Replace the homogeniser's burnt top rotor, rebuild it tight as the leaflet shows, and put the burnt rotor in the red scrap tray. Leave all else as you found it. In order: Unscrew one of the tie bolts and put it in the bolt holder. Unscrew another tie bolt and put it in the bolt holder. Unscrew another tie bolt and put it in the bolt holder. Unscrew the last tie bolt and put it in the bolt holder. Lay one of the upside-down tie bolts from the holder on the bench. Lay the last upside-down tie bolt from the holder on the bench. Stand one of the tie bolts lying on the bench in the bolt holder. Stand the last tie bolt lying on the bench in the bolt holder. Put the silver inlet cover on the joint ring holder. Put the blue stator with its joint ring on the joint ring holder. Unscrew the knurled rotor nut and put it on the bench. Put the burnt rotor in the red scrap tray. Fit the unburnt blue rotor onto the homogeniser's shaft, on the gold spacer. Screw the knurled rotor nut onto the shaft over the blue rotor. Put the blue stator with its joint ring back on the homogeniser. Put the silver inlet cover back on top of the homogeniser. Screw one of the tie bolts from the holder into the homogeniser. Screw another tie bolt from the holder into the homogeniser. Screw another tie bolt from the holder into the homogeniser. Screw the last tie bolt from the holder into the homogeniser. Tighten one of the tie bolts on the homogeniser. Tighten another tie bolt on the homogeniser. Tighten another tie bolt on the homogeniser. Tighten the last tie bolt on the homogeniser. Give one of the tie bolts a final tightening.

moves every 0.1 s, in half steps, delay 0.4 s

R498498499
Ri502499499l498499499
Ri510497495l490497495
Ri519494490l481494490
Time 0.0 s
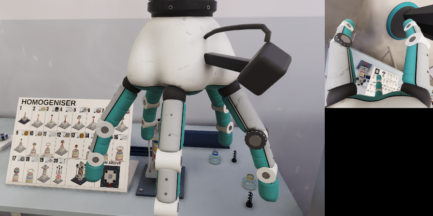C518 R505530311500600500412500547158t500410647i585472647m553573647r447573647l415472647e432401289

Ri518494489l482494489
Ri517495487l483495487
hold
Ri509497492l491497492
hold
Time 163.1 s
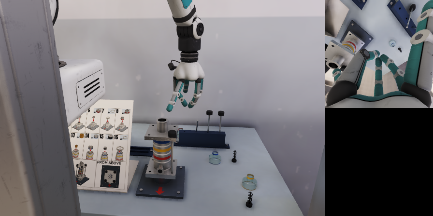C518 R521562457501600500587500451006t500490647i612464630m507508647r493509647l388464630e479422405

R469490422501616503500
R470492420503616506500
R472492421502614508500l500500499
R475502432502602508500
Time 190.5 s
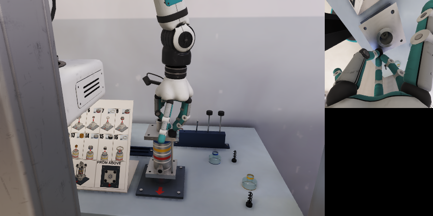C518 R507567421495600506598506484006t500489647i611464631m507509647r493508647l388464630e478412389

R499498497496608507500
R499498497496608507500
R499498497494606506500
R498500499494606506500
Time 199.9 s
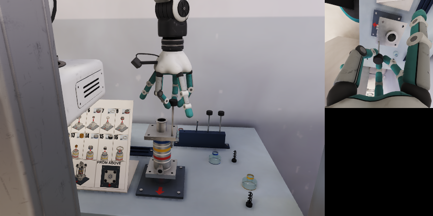C518 R507544421500600500576499565019t500483646i598469641m510514645r489516646l403468642e459401375

R523510596500472500500t500519488i496501502m490488491r510485490l497499498
R526524612500468500500t500514492i496501502m493491494r507488493
R526534616500468500500t500517490m492489493r509486492
R525540618502466501500t500519488i497501501m491488491r510485490
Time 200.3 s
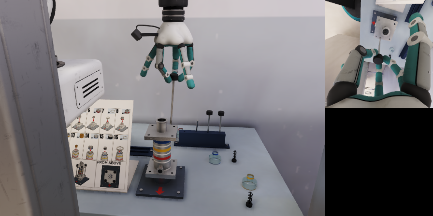C518 R509531428500600500572500570019t500484646i594469643m510513645r489516645l404468642e458401376

R524544615502466501500t500521486m489486489r512483488
R525546613503466499500r511483488
R525546613503466499500m490486490
R524546613503468499500
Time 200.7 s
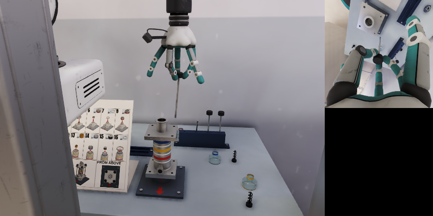C518 R514537452500600499554501584019t500483646i591470645m510514645r489516646l403468642e468410394

R523546610503468499500
R521552593503472499500
R516560568503480499500
R510560540503488499500
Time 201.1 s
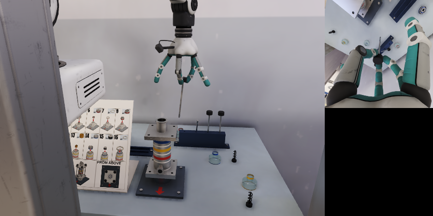C518 R519546474499600499534501594018t500484645i589471645m509513645r489516646l403468642e474421407

R505554516
R502538501
R499516497t500519488m491488491r511484489
Rt500514492i499500500m493491494r508488492
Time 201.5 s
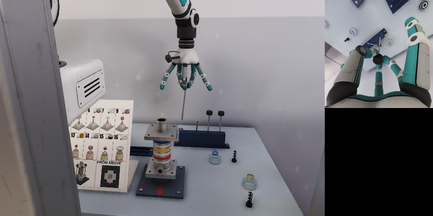C518 R523559495499600499513501599018t500484645i589471645m509513645r489516646l403468642e480441423

hold
Ri501500500
Ri501500500
hold
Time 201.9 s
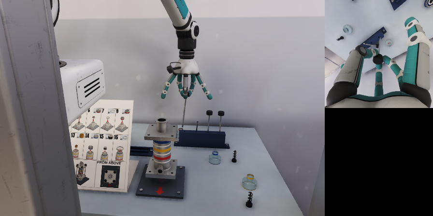C518 R524566496500600500512500599019t500484646i589471645m509514645r489516646l403468642e481444424

hold
R499498497
hold
R498504499499500497500
R496514500497500489500
R494520499495500488500
R495520497
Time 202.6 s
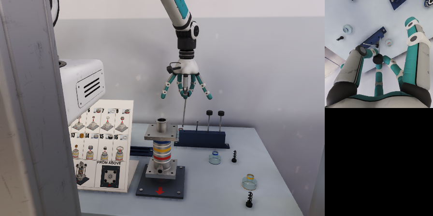C518 R524566496500600500512500599019t500483646i589471645m510514645r489516646l403468642e481444424

R496516498499500497500
hold
R499500497t500516491r509486491
Rt500518488m491489492r510484489
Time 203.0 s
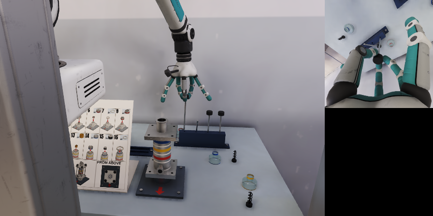C518 R523570496505600497513502599019t500483646i589471645m510514645r489516646l403468642e479446426

Rt500520487m490487491r512483488
R499512497t500521486m490486490r512482487
R499536497t500521486r513481487
R498560495t500522486m489485490
R498572495t500519487m491487490r511485490
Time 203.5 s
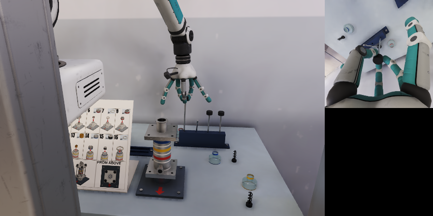C518 R523571496506600497512502599019t500484645i589471645m509514645r489516645l403468642e479447427

R500546500t500508495m494491494r505495496
R499518497t500507496i499500500m495492495r505495497
Rt500502499m497496498r502499499
R499496497t500502499m498497498r502500499
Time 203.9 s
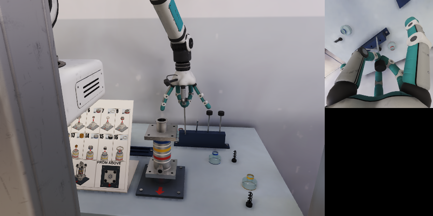C518 R523581496506600497512502599001t500494640i589471645m506508642r494507641l403468642e481453429

Rt500502499r502499499
Rt500501500m499498499r501499500l499500499
R499498497m499500500r500499500l499500500
Rt500500499m500501500
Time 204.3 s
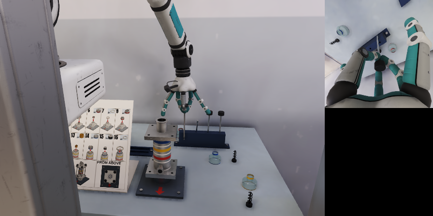C518 R523584496506600497513502599002t500493641i588471645m506508642r494508642l403468642e481455430

Rt500500499r499500499l499499499
Rt500499499m500501499r499501499
Rt500499500m501501500l501500501
Rt500494500i502500499m503504500r497504500l499500500
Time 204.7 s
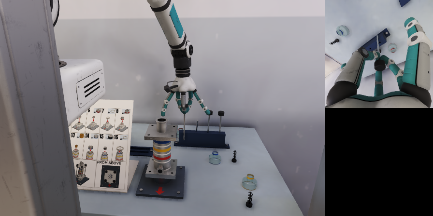C518 R523584496506600497513502599004t500492642i588471645m507509643r493509643l404469642e481455430

Rt500488503i513496493m506508502r493510503l492498494
Rt500487504i516495491m506509503r494510504
Rt500490504i513496492m505507503r495507503l488496491
R499492497502500501500i513496491m503504502r498504502
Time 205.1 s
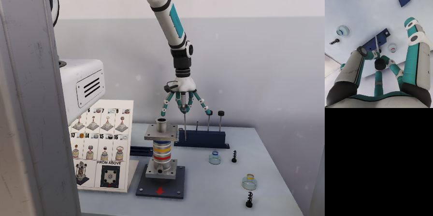C518 R523584496506600497513502599007t500491641i588471645m508510643r492510642l403468642e481455430

R499478497503500504500t500497501l492498494
R501464498503500506500t500498501i507498494m501502501
R501454498502498508500l496499497
R499462497502500508500i502499498l496498496
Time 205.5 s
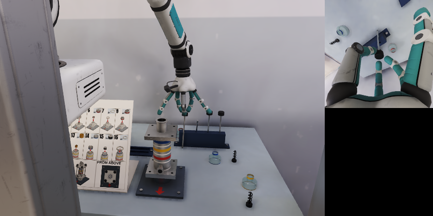C518 R523583496506600498512501599032t500476646i606466635m514519646r485520646l395466636e481455430

R499478497502500505500
Rl496499497
hold
hold
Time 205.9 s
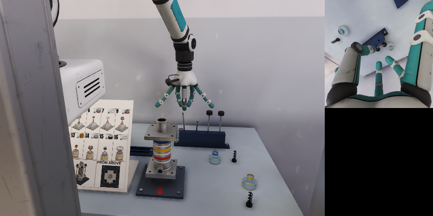C518 R523576496501600500512500599035t500474647i610465632m515521647r485521646l390465632e482451428

hold
hold
hold
hold
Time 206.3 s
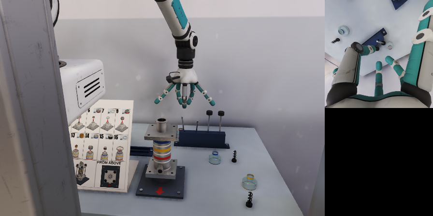C518 R523575496500600500512500599036t500474647i613463629m515521647r485521646l388464629e482450427

hold
Re498506499
hold
R499496497e497508496
Re497510496
R499498497e496512495
Re496512495
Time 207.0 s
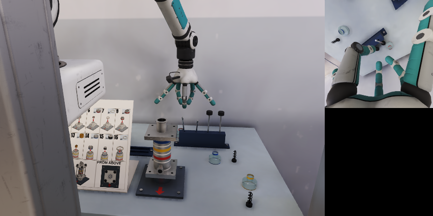C518 R523575496500600500512500599036t500474647i613463629m515521647r485521646l387463629e482450427

Re496514495
Re495516493
Re495518493
Re493520492
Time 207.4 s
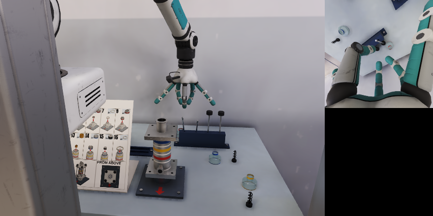C518 R523575496500600500512500599036t500474647i613463629m515521647r485521646l387463629e481452425

Re493520492
Re493522492
Re494522490
Re494524490
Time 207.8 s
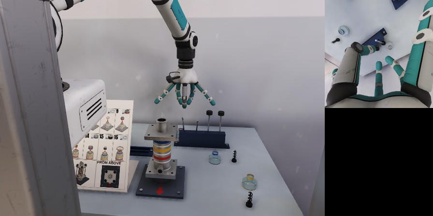C518 R523575496500600500512500599036t500474647i613463629m515521647r485521646l387464629e480455423

Re494524490
Re494526490
Re494526490
Re493526492
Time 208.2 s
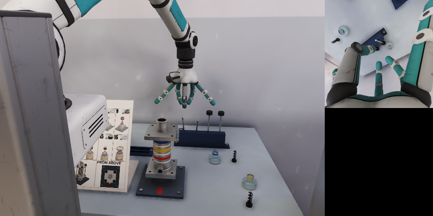C518 R523575496500600500512500599036t500474647i613463629m515521647r485521646l387464629e478459421

Re493526492
Re493528492
Re493528492
Re495528493
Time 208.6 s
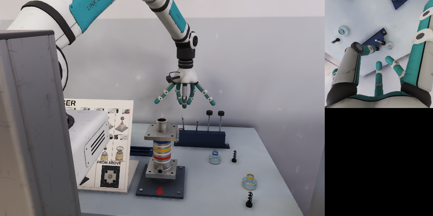C518 R523575496500600500512500599036t500474647i613463629m515521647r485521646l387464629e477464419

Re495528493
Re495530493
Re495532493
Re495532493
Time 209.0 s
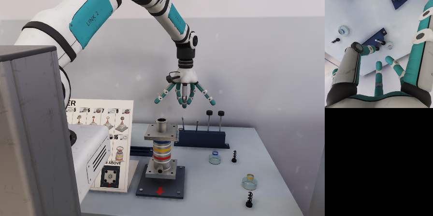C518 R523575496500600500512500599036t500474647i613463629m515521647r485521646l387464629e476468417

Re495532493
Re495532493
Re497532494
Re496528495
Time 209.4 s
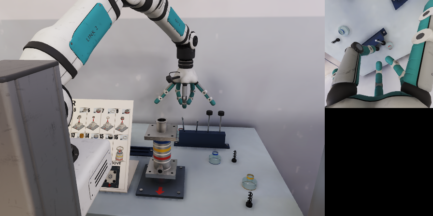C518 R523575496500600500512500599036t500474647i613463629m515521647r485521646l387464629e474475414

Re497524496
Re498520499
Re498516499
R499500497e500514500
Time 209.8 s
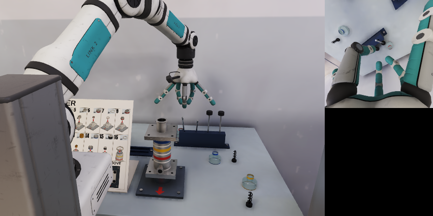C518 R523575496500600500512500599036t500474647i613463629m515521647r485521646l387464629e473482412

Re500512500
hold
hold
hold
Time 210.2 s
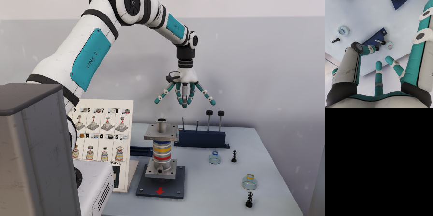C518 R523575496500600500512500599036t500474647i613463629m515521647r485521646l387464629e473485412

hold
R497504496500472500500t500503500m498498500r501498500
R496510495500444500500t500503499i499500501m498497499l501500501
R495514493500426500500t500501500i499500500m499499500r500499500
